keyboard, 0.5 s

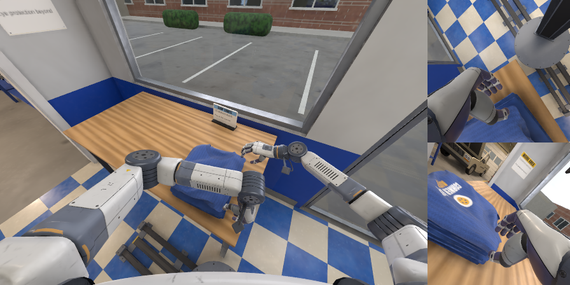R 172 570 442, -42 89 20, -80 -46 39, 42, tips 15 19 124, 21 76 126, 4 75 125, -13 76 122, -27 77 110. L 65 589 191, -55 79 27, -71 -62 34, 42, tips 14 -18 124, 21 -76 125, 4 -75 125, -12 -76 122, -28 -77 110. Base. Head 0 46. Camera 694, 0 72 70, 100 0 0

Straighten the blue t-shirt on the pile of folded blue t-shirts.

R> d12 r23 s6 k2 l3 L> d3 r21 s2 k5 l9
